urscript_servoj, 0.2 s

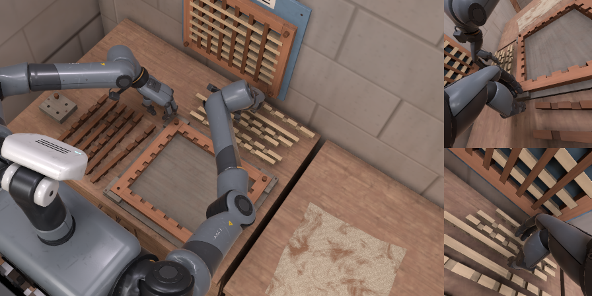R joints 60 10 -54 51 29 -63 51, 727 2 925, -9 -1 -100, 100 2 -9, 50, tips 17 13 123, 27 80 125, 6 80 125, -13 40 66. L joints 37 67 -49 107 89 -49 -30, 553 195 939, 0 0 -100, -41 91 0, 19, tips 17 -29 123, 25 -64 124, 6 -65 125, -13 -40 66. Torso joints 737. Base. Camera -75 -387 2264, 43 24 -87, 59 -81 7
servoj([1.0472, 0.1758, -0.9440, 0.8884, 0.5142, -1.0975, 0.8929]) # right
rq_move(122) # right
set_thumb([0.017, 0.013, 0.123]) # right
set_index([0.027, 0.080, 0.125]) # right
set_middle([0.006, 0.080, 0.125]) # right
set_ring([-0.013, 0.040, 0.066]) # right
servoj([0.6489, 1.1699, -0.8552, 1.8594, 1.5593, -0.8631, -0.5279]) # left
rq_move(205) # left
set_thumb([0.017, -0.029, 0.123]) # left
set_index([0.025, -0.064, 0.124]) # left
set_middle([0.006, -0.065, 0.125]) # left
set_ring([-0.013, -0.040, 0.066]) # left
set_torso([0.737])
set_base([0.000, 0.000, 0.0000])

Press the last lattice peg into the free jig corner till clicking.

servoj([1.0468, 0.1762, -0.9440, 0.8880, 0.5143, -1.0966, 0.8924]) # right
set_thumb([0.016, 0.013, 0.123]) # right
set_index([0.026, 0.080, 0.125]) # right
servoj([0.5850, 1.2537, -0.7733, 1.8283, 1.7727, -0.9527, -0.8448]) # left
rq_move(206) # left
set_index([0.025, -0.065, 0.124]) # left
set_ring([-0.013, -0.040, 0.067]) # left
set_base([0.000, 0.000, -0.0001])
